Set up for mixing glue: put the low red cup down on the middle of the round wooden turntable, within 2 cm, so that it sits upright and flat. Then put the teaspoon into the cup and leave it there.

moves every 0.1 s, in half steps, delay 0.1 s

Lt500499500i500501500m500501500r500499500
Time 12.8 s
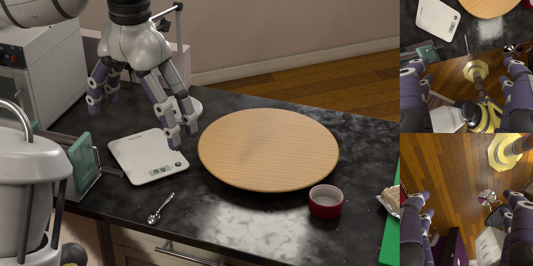C535 R523676211500600500483500599202t529383735i529616735m471616735r471384735e414624178 L461677518500600500581500441202t529617735i529383735m471383735r471617735e349627524

L508504500500498500500t500488500i500512500m500512500r500488500
L518508501500496500500
L539516502500490500500t500490500i500511500m500511500r500489500e535500522
L563526503500482500500t500494500i500511500m500511500r500489500e555498534
L583538506500478500500t500495500i500511500m500511500r500489500
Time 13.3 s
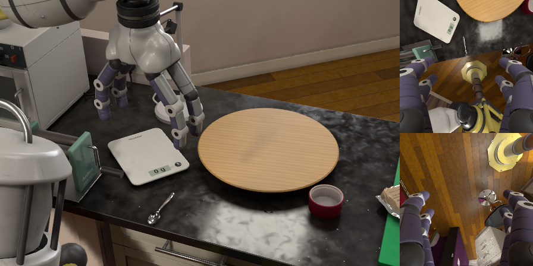C535 R523676211500600500483500599202t529383735i529616735m471616735r471384735e414624178 L470680518500600500585500447177t529602735i529400735m471400735r471600735e356626527

L594542505500474500500t500495500i500511500m500511500r500489500e579482524
L596542504501474498500t500493500i500511500m500511500r500489500e581492529
L600546507499474496500t500492500i500511500m500511500r500489500e583490523
L600544507499474496500t500492500i500511500m500511500r500489500e584500527
L599542502499474496500t500491500i500511500m500511500r500489500e586504528
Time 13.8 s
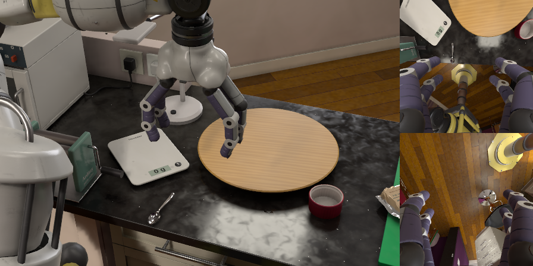C535 R523676211500600500483500599202t529383735i529616735m471616735r471384735e414624179 L496692520498600500596502470147t529590735i529418735m471418735r471582735e381620532

L598544504502474494500t500491500i500511500m500511500r500489500e583512529
L600544507502474494500t500491500i500504500m500504500r500496500e583504516
L600544507500474494500t500491500i500505500m500505500r500495500e585510515
L602542505500472494500t500490500e586512513
L598544506502474494500t500499500i500505500m500505500r500495500e583502500
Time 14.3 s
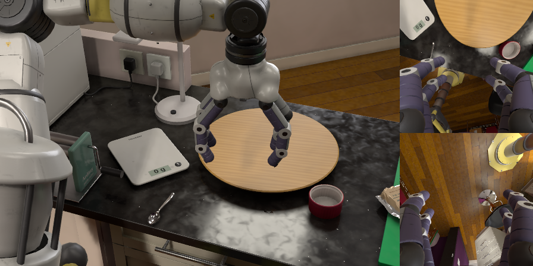C535 R523676211500600500483500599202t529383735i529616735m471616735r471384735e414624179 L523704521498600500600502496121t529575735i529429735m471429735r471571735e407621535

L598544504502474494500t500491499i500519498m500520498r500480498e584510502
L601542503500474494500t500499500i500503500m500503500r500497500e586518505
L600544507499474496500t500486499i500512499m500512499r500488499e585518499
L600544507502474494500t500501500i500490501m500489501r500511501e586526503
L600544505502472494500t500502500e584532502
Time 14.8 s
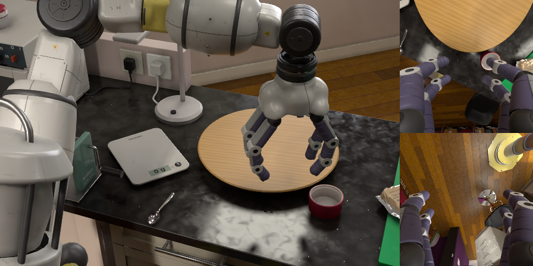C535 R523676211500600500483500599202t529383735i529616735m471616735r471384735e414624179 L549715522498600500598502521099t529565734i529440734m471440734r471560734e434624534

L594542505502474494500e580544510
L586538505501478496500e573560522
L567528506502482494500e555560525
L546520504502488494500e533540517
L522510502501494496500
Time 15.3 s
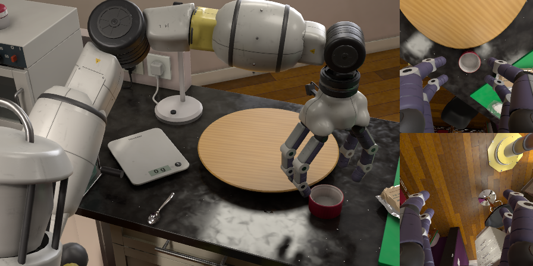C535 R523676211500600500483500599202t529383735i529616735m471616735r471384735e414624178 L569725523498600500592502540114t529570735i529430735m471430735r471570735e454637536

hold
hold
hold
L500500500t500499500i500501500m500501500r500499500
L500506500t500488500i500512500m500512500r500488500
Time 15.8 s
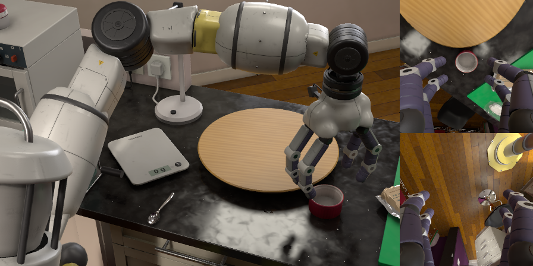C535 R523676211500600500483500599202t529383735i529616735m471616735r471384735e414624178 L571725523499600500592500540114t529570735i529430735m471430735r471570735e454637536

L500512500
L499526502t500488500i500512500m500512500r500488500
L501538504t500497499i500505499m500505499r500495499
L499550504t500488498i500518497m500518497r500482497
L499556502t500496499i500506499m500506499r500495499
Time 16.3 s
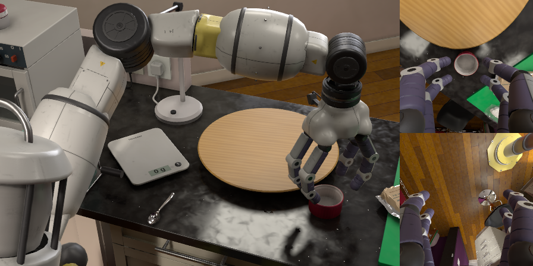C535 R523676211500600500483500599202t529383735i529616735m471616735r471384735e414624178 L571733523499600500592501540080t529553734i529448734m471448734r471552734e455639538

L500554500t500488499i500516498m500516498r500484498
L500544500t500504501i500493501m500493501r500506501e498520514
L498528499
L498518499t500508502i500489502m500489502r500510502
L502506501t500503501i500496501m500496501r500504501
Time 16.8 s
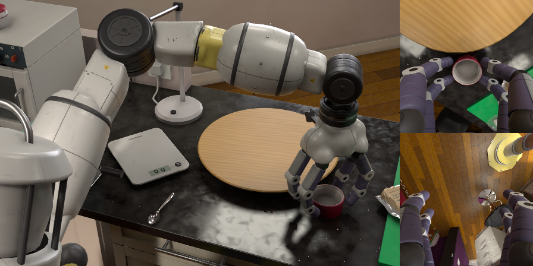C535 R523676211500600500483500599202t529383735i529616735m471616735r471384735e414624178 L570743523499600500592500540081t529553735i529447734m471447734r471553734e455643540

Lm500499500
Lt500499500m500501500
hold
Lt500493500i500506500m500506500r500494500
Lt500487500i500512500m500512500r500488500
Lt500487500i500512500m500512500r500488500
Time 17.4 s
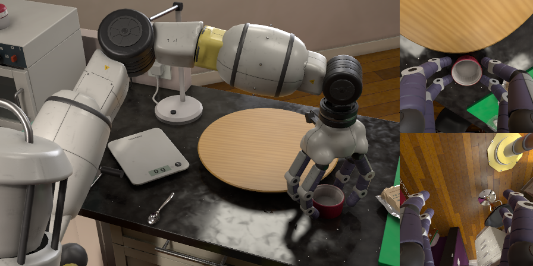C535 R523676211500600500483500599202t529383735i529616735m471616735r471384735e414624178 L570743523500600500592500540075t529550735i529449735m471449735r471551735e455643540

Lt500494500i500512500m500512500r500488500
Lt500498499i500503499m500503499r500497499
Lt500492497i500509497m500510497r500491497
Lt500486495i500516494m500518494r500483494
Lt500486496i500518495m500519495r500482495
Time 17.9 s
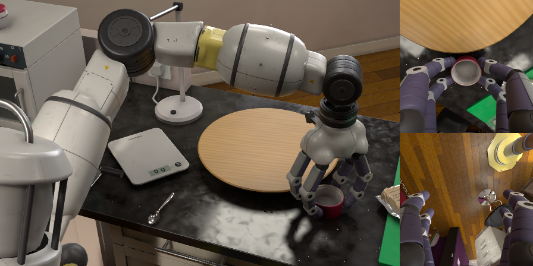C535 R523676211500600500483500599202t529383735i529616735m471616735r471384735e414624178 L570744524500600500592500540058t530541734i529458734m471457734r471541734e455643540

hold
L500492500
L500484500
L501470498
L500458500501496498500
L500442500500484500500
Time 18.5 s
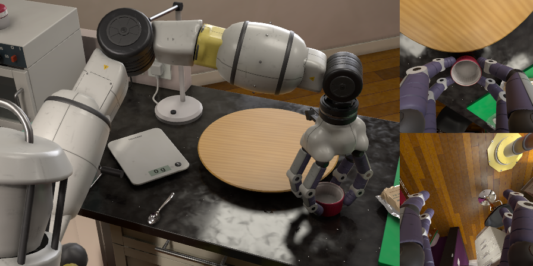C535 R523676211500600500483500599202t529383735i529616735m471616735r471384735e414624178 L571739523500600500591500540056t530541734i529459734m471458734r471541734e454641539

L498434501500470500500
L496436507500456500500e491476487
L489442516500446500500e489496503
L484454527499444502500e485500508
L480464534499444502500e483492502
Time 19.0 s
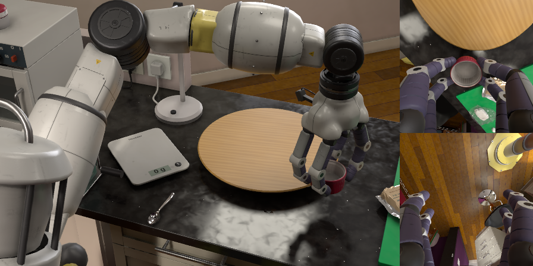C535 R523676211500600500483500599202t529383735i529616735m471616735r471384735e414624178 L569723526501600500570500571055t530540734i529459734m471459734r471540734e451637538

L479470540499444502500e477486500
L473480545502444501500e475488501
L472488550502444501500
L472496550500444500500
L472494548500444500500
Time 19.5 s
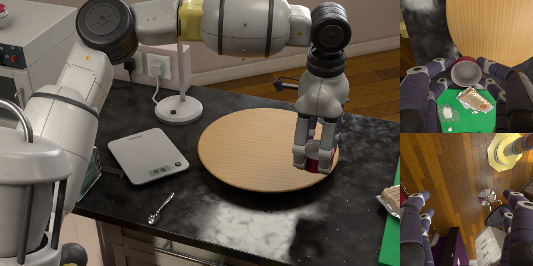C535 R523676211500600500483500599202t529383735i529616735m471616735r471384735e414624178 L562718538501600500522500597055t530540734i529459734m471459734r471540734e443634539

L472496548501446502500
L472496550501444502500
L472496548501444502500e478496504
L470496550502444501500
L472498550502444501500
